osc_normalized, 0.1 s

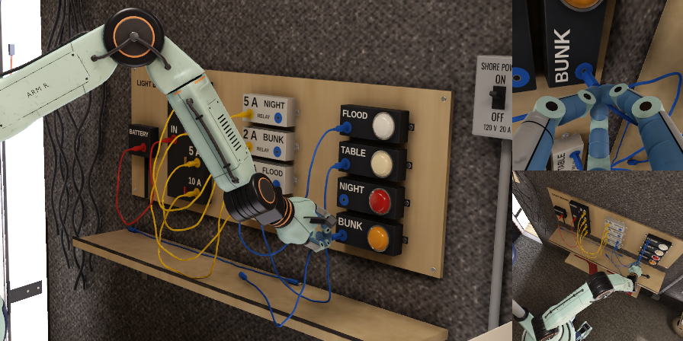R 668 -140 157, 86 25 -44, -50 26 -83, 0, tips 0 -2 147, 5 5 148, -5 5 148. Base. Camera -320 -1475 583, 52 84 -18, 85 -52 2

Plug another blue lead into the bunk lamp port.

[0.000, 0.000, 0.000, 0.000, 0.000, 0.000, 0.02, 0.000, 0.000, 0.000, 0.000, 0.000, 0.000, 0.000, 0.000, 0.000, 0.000, 0.000, 0.000]
